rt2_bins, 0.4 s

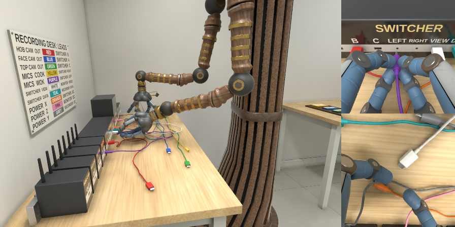R 584 -252 58, -1 4 -100, 47 88 3, 30, tips 0 -25 163, 146 0 157, 0 25 163, -146 0 158. L 634 135 62, 89 18 -42, 44 -63 64, 6, tips 0 13 179, 17 -1 177, 1 -12 178, -10 1 177. Base. Camera 302 1178 436, 6 -97 -25, -100 -5 -3

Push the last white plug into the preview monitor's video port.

0 129 128 126 122 127 131 215 128 128 128 128 128 128 128 128 128 128 128 128 132 129 125 128 128 128 255 128 130 129 130 128 130 128 125 131 125 128 131 128 128 128
